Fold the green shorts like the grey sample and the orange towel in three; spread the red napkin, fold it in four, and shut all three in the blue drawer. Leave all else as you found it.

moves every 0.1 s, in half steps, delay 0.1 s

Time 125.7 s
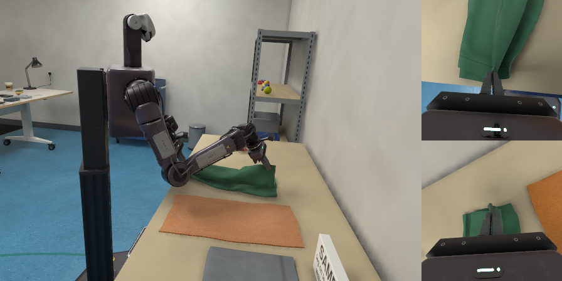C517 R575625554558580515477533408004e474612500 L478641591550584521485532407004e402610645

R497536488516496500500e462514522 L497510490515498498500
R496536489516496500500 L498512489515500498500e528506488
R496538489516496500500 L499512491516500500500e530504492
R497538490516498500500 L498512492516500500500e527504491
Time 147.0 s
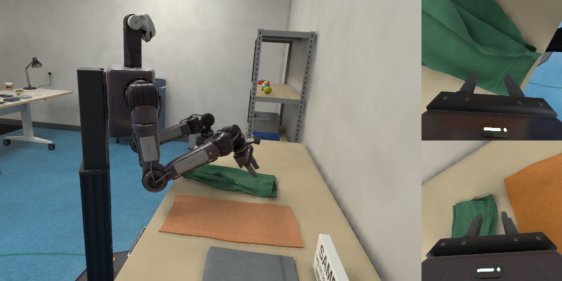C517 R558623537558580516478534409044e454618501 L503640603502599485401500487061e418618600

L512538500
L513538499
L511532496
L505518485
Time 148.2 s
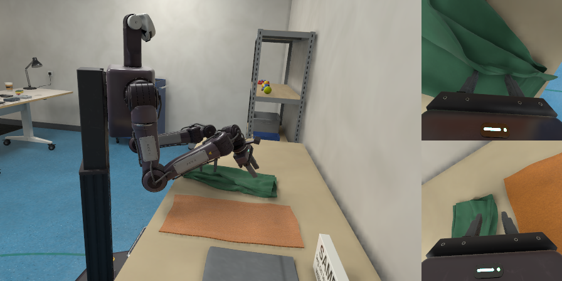C517 R558623537558580516478534409044e454618501 L506651591502599485401500487061e417618599

L493498469
L494498466
L496498465
L495498464
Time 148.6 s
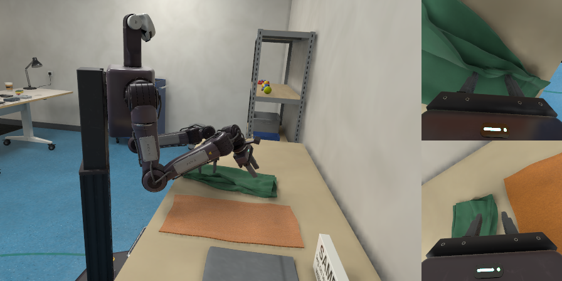C517 R558623537558580516478534409044e454618501 L505651584502599485401500487061e416618599

L493498465
L494498466
L494498466
L495498464
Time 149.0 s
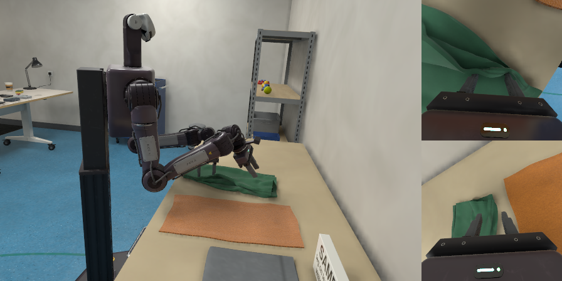C517 R558623537558580516478534409044e454618501 L504651576502599485401500487061e416618598

L495498464
L494498466
L493498469
L494498482
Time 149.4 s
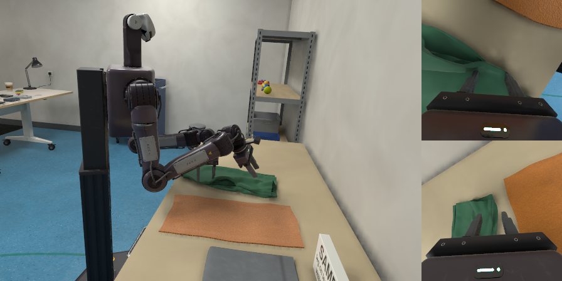C517 R558623537558580516478534409044e454618501 L503651568502599485401500487061e417618598

hold
hold
L498500501
hold
hold
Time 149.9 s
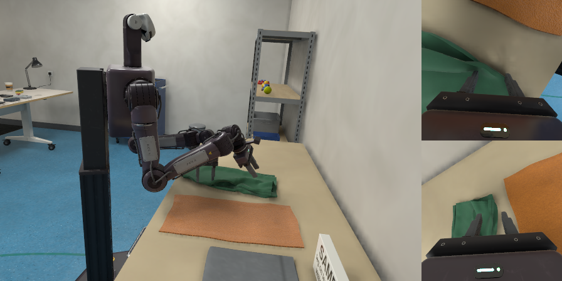C517 R558623537558580516478534409044e454618501 L503651565502599485401500487061e417617597

R501504506494488501503 L497488499
R506510510489476502505 L495476496500502500500e511500507
R508514514487472501500 L495472496
R508514514487472501508 L497474499
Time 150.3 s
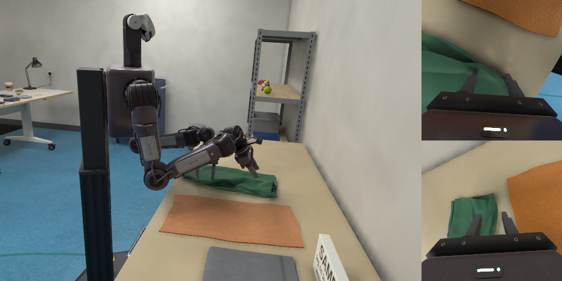C517 R559625538555581518489529405049e455618504 L503648565502599485401500488061e418617598

R507512512488472503500 L496476498
R504512511488472503500 L495478499
R503512510487474501500 L496480500
R503510510488474500504 L497482502499498498500
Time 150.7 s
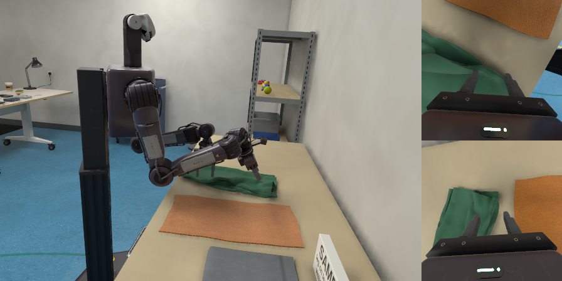C517 R561628541549584521509519402053e459616510 L502643564502599485401500488061e419617598

R503510510491476501500 L498484504498490497500
R502510511495478499500 L497486506495478496497e494504513
R502510511497478499500 L495486512492472495500
R502508511497478499500 L497486518491472493500
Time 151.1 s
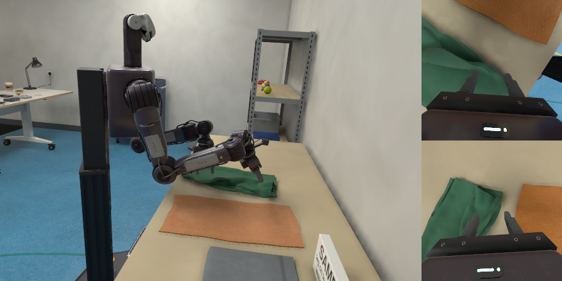C517 R562631543545585525527513405057e462615514 L502640565506598483403502477061e419618600

R502508511496480498500e521494499 L498488524494472494500
R502510511496480498503e520494495 L498488532494472494500
R502508508496478498500e513494506 L496488537494472494500
R501508509496478498504e508494514 L497488541494474494500
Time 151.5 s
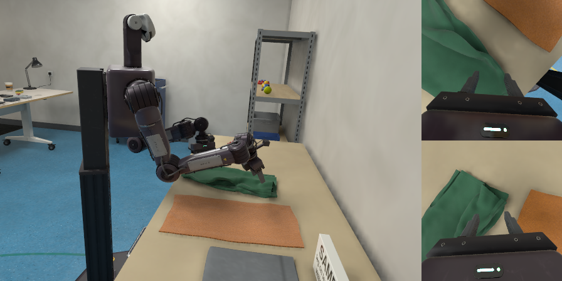C517 R563633545542586530543511410057e465614516 L502637571515597480410505456058e414619603

R499508510497480499500e510494513 L496488549494474494500
R501508509497480499505e512492512 L496488553494472494497
R501508509496478498500e510494513 L497488558494472494500
R501508509496478498500e513494511 L497490562494472494500
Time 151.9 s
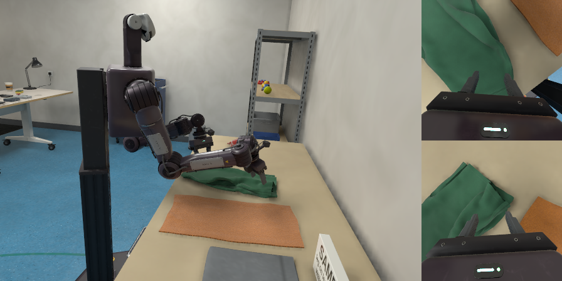C517 R563636547537586535557508418062e467612519 L502634582523595479422506438058e409619605

R500508507496480498500 L496490568494472494500
R500508507497480499503 L496490572494472494500
R500508507497480499500 L495492577494472494500
R500508507496480498500 L495492582493472492497
